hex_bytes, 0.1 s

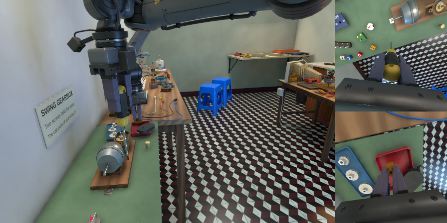R -156 348 876, 0 100 0, 100 0 6, 13. L -113 139 437, 1 100 0, 45 0 89, 30. Base. Camera 409, -2 35 94, 100 4 0

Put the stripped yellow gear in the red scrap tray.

8067FF88C800800800FFF800800800800800800FF3800800800
